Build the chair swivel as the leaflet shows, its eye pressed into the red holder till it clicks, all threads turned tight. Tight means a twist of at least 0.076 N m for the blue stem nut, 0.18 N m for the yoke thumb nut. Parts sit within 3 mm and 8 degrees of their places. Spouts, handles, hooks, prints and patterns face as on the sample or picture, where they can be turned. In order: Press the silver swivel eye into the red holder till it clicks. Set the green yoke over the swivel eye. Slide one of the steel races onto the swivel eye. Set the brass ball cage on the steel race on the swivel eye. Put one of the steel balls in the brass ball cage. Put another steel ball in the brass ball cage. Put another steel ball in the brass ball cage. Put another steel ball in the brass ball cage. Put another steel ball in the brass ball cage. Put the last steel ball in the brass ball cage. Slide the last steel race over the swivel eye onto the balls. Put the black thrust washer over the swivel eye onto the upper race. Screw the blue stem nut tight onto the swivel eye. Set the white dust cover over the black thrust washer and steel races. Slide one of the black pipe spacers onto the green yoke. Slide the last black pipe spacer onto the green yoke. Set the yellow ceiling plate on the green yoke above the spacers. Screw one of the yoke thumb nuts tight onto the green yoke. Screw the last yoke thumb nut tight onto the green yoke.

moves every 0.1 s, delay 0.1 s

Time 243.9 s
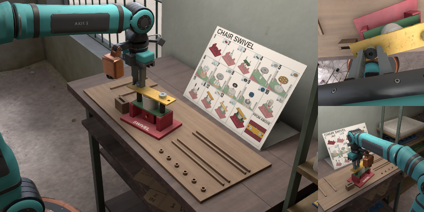C531 R486654538500600500568500427024

R499499500500500499510
hold
hold
hold
R499499499500487500500
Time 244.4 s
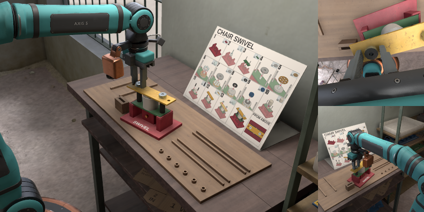C531 R486654539500600500568500427034

R500499499500465500500
R500499499500446500500
R499499499500437500500
R499499499500434500500
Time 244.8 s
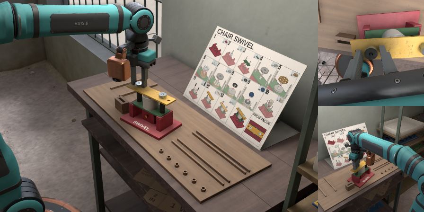C531 R486654538500600500593500463034

R499499500500433499500
R499499500500433499500
R499499500500434499500
R499499499500434499500
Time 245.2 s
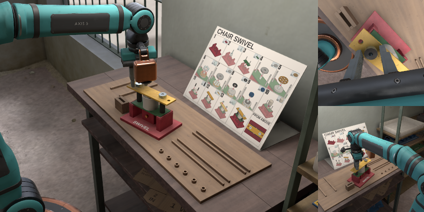C531 R486654538500600500594500534034

R499499499500433499500
R499499499500433500500
R499498499500434500500
R499499500500434500500
